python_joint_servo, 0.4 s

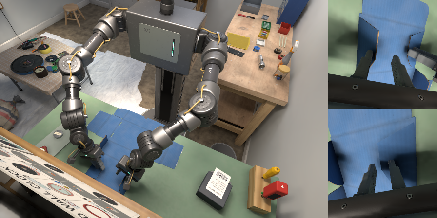R joints 80 9 -106 51 -44 12 -44, 690 -55 28, 21 41 -89, 7 -91 -41, 25. L joints 87 13 -109 58 -45 16 -41, 690 79 77, 18 -41 -89, -10 -91 39, 38. Torso joints 765. Base. Camera 878 314 922, -58 -20 -79, -39 92 5
right.servo_j([1.399, 0.151, -1.853, 0.889, -0.766, 0.206, -0.764])
right.gripper.move(0.025)
left.servo_j([1.517, 0.226, -1.910, 1.012, -0.789, 0.273, -0.723])
left.gripper.move(0.038)
torso.move(0.765)
base.move(0.000, 0.000, 0.000)

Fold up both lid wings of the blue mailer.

right.servo_j([1.387, 0.135, -1.858, 0.856, -0.760, 0.227, -0.771])
right.gripper.move(0.026)
left.servo_j([1.450, 0.174, -1.916, 0.918, -0.736, 0.285, -0.746])
left.gripper.move(0.026)
base.move(0.000, 0.000, 0.001)
